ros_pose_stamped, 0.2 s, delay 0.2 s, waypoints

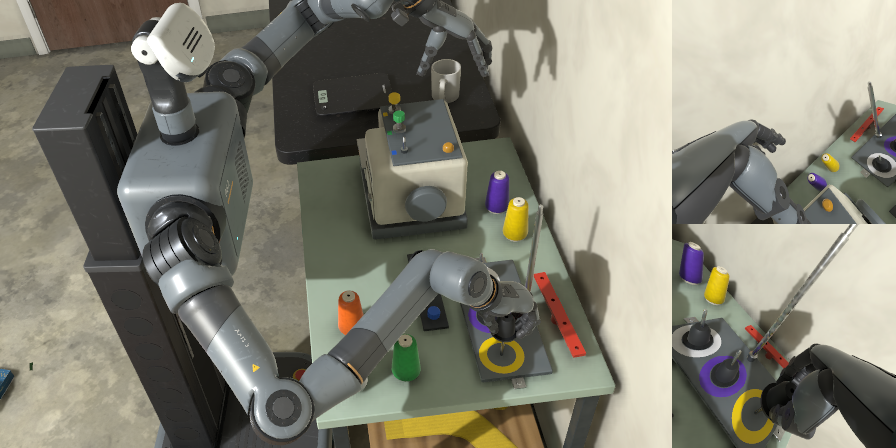R 614 -169 98, 0 0 -100, 92 38 0, 26, tips 17 27 123, 26 70 125, 6 69 125, -14 62 121. L 538 210 405, 0 0 -100, -100 0 0, 96, tips 17 13 122, 29 -106 123, 6 -107 125, -18 -107 121. Camera 430 -995 1184, -9 71 -70, 100 4 -8
right_pose: {position: {x: 0.6142, y: -0.1686, z: 0.0980}, orientation: {x: 0.556, y: 0.831, z: 0.000, w: 0.000}}
right_gripper: {position: 0.0262}
right_thumb: {thumb_x: 0.0168, thumb_y: 0.0267, thumb_z: 0.1230}
right_index: {index_x: 0.0256, index_y: 0.0698, index_z: 0.1248}
right_middle: {middle_x: 0.0056, middle_y: 0.0691, middle_z: 0.1246}
right_ring: {ring_x: -0.0139, ring_y: 0.0623, ring_z: 0.1209}
left_pose: {position: {x: 0.5382, y: 0.2097, z: 0.4050}, orientation: {x: 0.707, y: -0.707, z: 0.000, w: 0.001}}
left_gripper: {position: 0.0960}
left_thumb: {thumb_x: 0.0169, thumb_y: 0.0127, thumb_z: 0.1219}
left_index: {index_x: 0.0291, index_y: -0.1060, index_z: 0.1235}
left_middle: {middle_x: 0.0056, middle_y: -0.1069, middle_z: 0.1246}
left_ring: {ring_x: -0.0180, ring_y: -0.1070, ring_z: 0.1210}

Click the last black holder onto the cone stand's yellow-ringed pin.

right_pose: {position: {x: 0.6140, y: -0.1683, z: 0.0791}, orientation: {x: 0.556, y: 0.831, z: 0.000, w: 0.000}}
right_gripper: {position: 0.0117}
right_thumb: {thumb_x: 0.0236, thumb_y: 0.0658, thumb_z: 0.1050}
right_index: {index_x: 0.0236, index_y: 0.0417, index_z: 0.1138}
right_middle: {middle_x: 0.0056, middle_y: 0.0527, middle_z: 0.1183}
right_ring: {ring_x: -0.0141, ring_y: 0.0622, ring_z: 0.1209}
left_pose: {position: {x: 0.5379, y: 0.2098, z: 0.4052}, orientation: {x: 0.707, y: -0.707, z: 0.000, w: 0.001}}
